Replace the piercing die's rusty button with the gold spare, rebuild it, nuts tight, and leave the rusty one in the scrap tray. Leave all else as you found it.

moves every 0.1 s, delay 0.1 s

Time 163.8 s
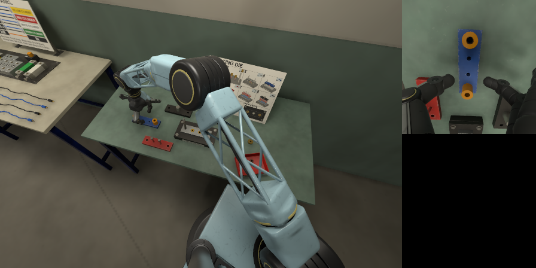C559 R420689394500600500530500596057t500459665i530624657m500539667r470624657e500570328

R497501501
hold
hold
hold
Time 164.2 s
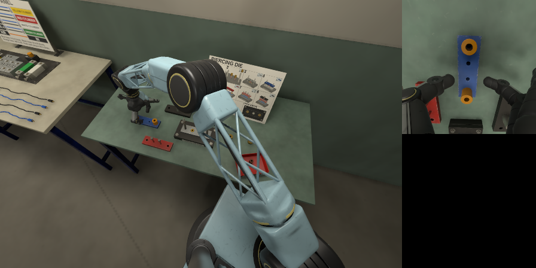C559 R419689395500600500529500596057t500459665i530624657m500539667r470624657e499570328

hold
R500509499
R499518499500499500500
R499525499
R499524499
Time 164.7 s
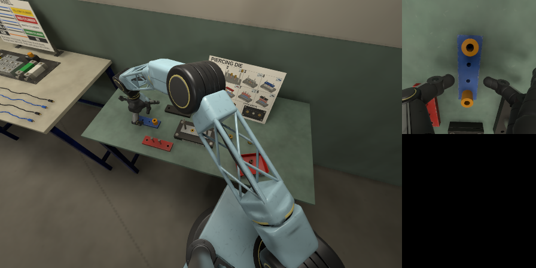C559 R419693394500600500529500596057t500459665i530625657m500539667r470624657e498572329

R500519499
R500513500t500501497m500498497
R501508500t500505493m500495493
Rm500495494
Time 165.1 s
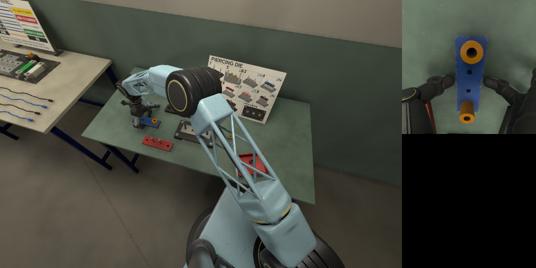C559 R418701394500600500529500596055t500460663i530625657m500538665r470624657e497577330

R501505501m500500499
Rt500501501m500499500
R501502500t500505504i500497503m500487497r500498502
Rt500514500i500493506m500475490r500494505
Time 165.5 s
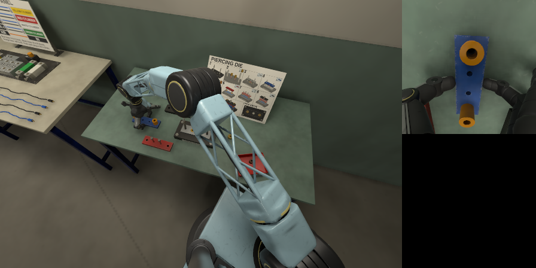C559 R419702394500600500529500596049t500463658i530625657m500536661r470624657e497578330

Rt500521496i500493506m500467484r500493506
Ri500492506r500492506
R501502501t500521490i500492506m500467482r500492506
R501500501t500521488i500492506r500492506
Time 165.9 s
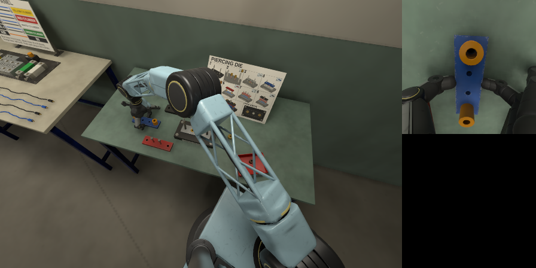C559 R419702394500600500529500596045t500464660i530618662m500532661r470619662e497578330

R501497501i500492506r500492506
R501488499i500492506r500492506
R503479498
R511469496i500492505r500492505
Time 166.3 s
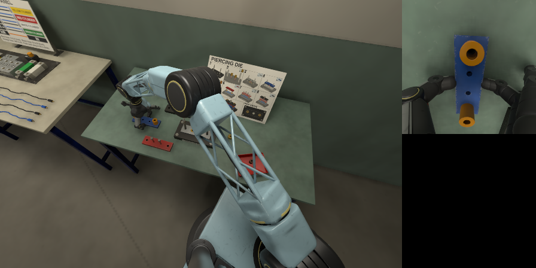C559 R419700394500600501528499596045t500464659i530611668m500532661r470611668e498575329

R522463495
R533459491
R539459488i500496502r500495503
R542461487i500495502r500495503e535457490
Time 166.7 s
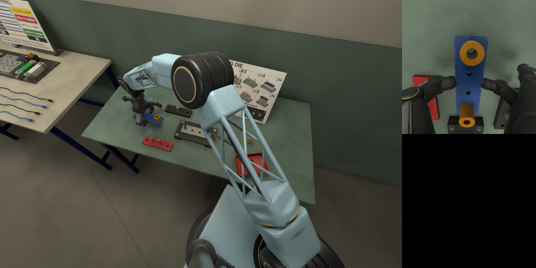C559 R430686391500600501529499596045t500464659i530604672m500532661r470605672e508557325

R542463487
R542463487i500495502m500467483r500498501
R542463487i500495502
R544467486
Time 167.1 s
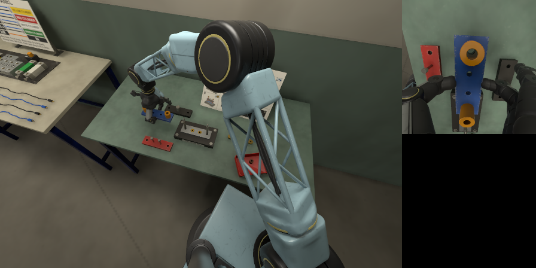C559 R448672386500600501529499596045t500464659i530598675m500532661r470600675e523540318

R548474485
R551483484
R552490484
R553495484
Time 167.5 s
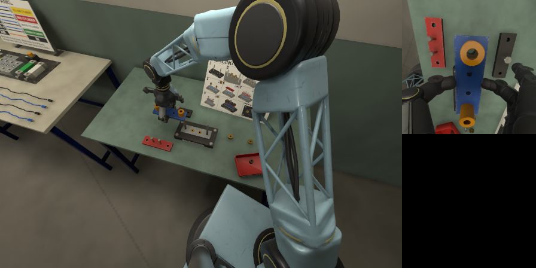C559 R465664380499600501529499596045t500465659i530595676m500533661r470600675e533530312

R552497485
R549497486
R542497487
R529499490
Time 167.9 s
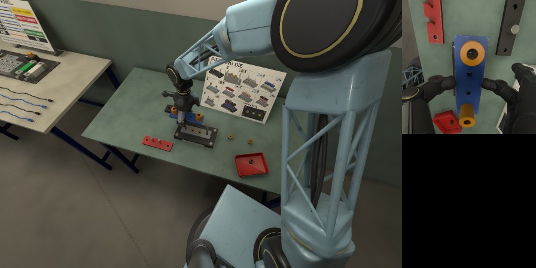C559 R489664373499600501529499596045t500465659i530595676m500533661r470600675e546520303

R517501494
R507501498e505501503
hold
hold
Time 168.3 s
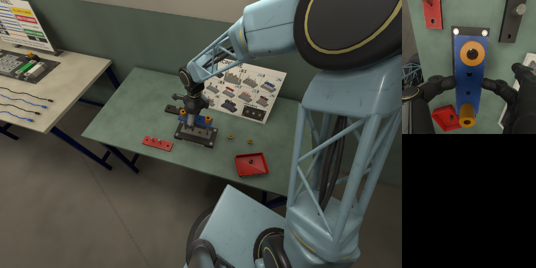C559 R496665371500600500529500596045t500465659i530595676m500533661r470600675e549520303

hold
hold
R501496500500501500500
R501497500
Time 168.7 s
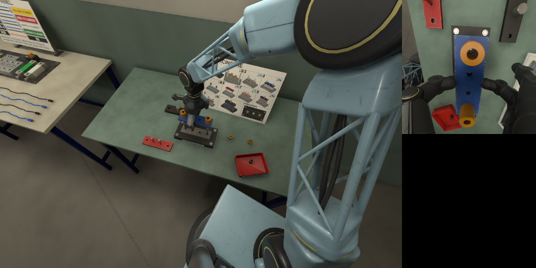C559 R496665371500600500529500596045t500465659i530595676m500533661r470600675e549520303

R500499500501500499500
R500503499
R499508499
R500512499
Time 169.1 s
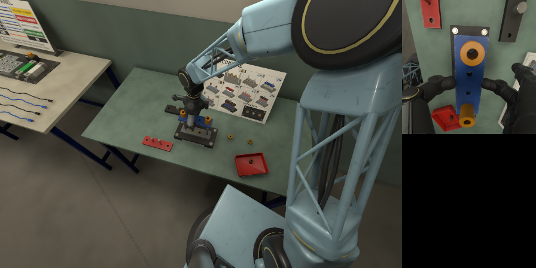C559 R496667371501600501529499596045t500465659i530595676m500533661r470600675e548521304

R500514500
R500514499
R501514499
R501515500
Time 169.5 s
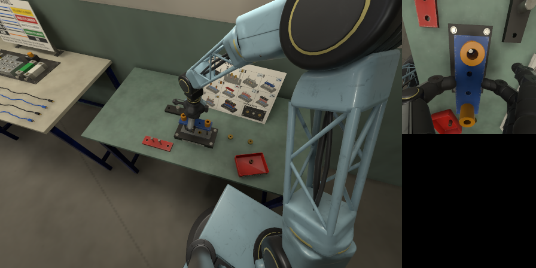C559 R496674371501600500529499596045t500465659i530595676m500533661r470600675e546524308

R500518500
R500523500
R500527499
R500525499
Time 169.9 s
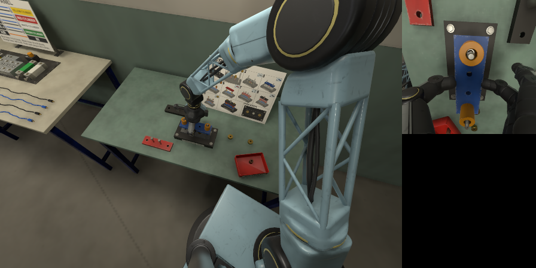C559 R496683371501600500529499596045t500465659i530595676m500533661r470600675e544528312

R501517499
R501507499
hold
hold
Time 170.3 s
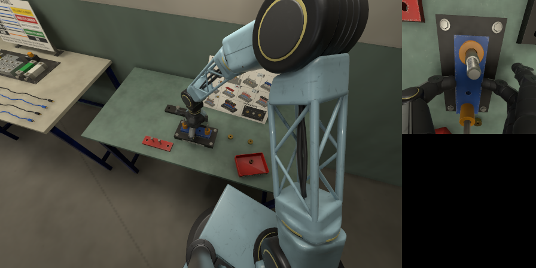C559 R496692371501600500529499596045t500465659i530595676m500533661r470600675e541532317

R500501500t500516493m500474488r500499500
R500501500499500501500t500506498m500490497
Rt500500501m500500501r500501500
R500500500r500501500
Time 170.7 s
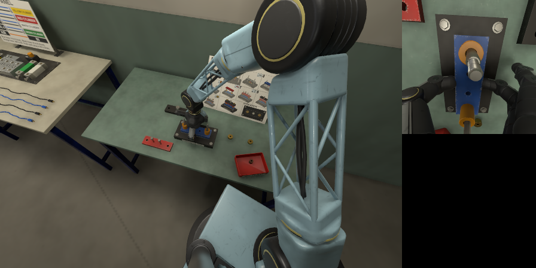C559 R496692371501600501529499596045t500464659i530595676m500533661r470599675e541532317

R500499500t500500501m500500501
R500497500t500499503m500501500
R501488500t500497507m500502501
R500478499t500497507i500511495m500506506r500509494
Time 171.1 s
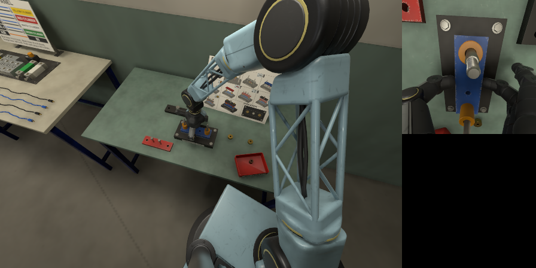C559 R496692371500600500529500596050t500462661i530595676m500535662r470600675e542532317

R496465498i500517491r500516489
R490455498t500499500i500517490m500502503r500518487
R482452495t500501497i500516489r500515489
R474455492t500500497i500513490r500510492e500485479
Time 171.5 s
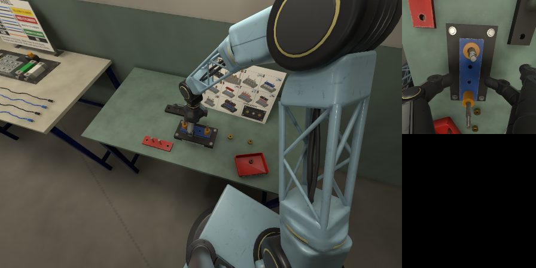C559 R494678371500600500529500596058t500459668i530610668m500541667r470614666e544525309

R465465490i500510492r500506495
R459476489
R453486487
R452492487i500501499r500501499
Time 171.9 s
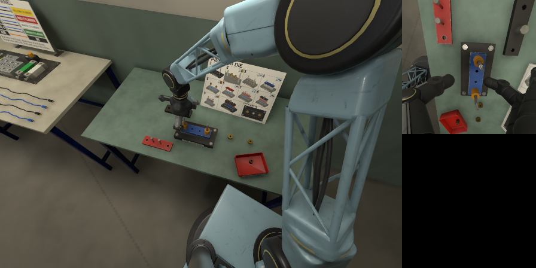C559 R480662367500600500529500596057t500459665i530623658m500540667r470624658e541520302

R460497489i500501499
R470502492
R476514493
R477526493
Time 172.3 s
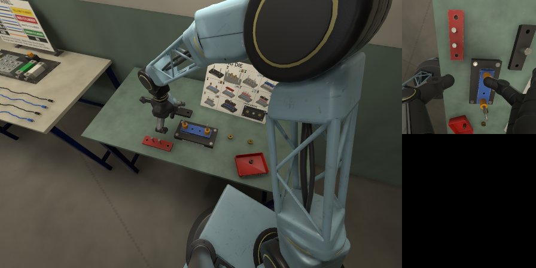C559 R461661362501600500529500596058t500459664i530625657m500540667r470624657e531524303

R475537493
R472542493
R471542492
R473539492
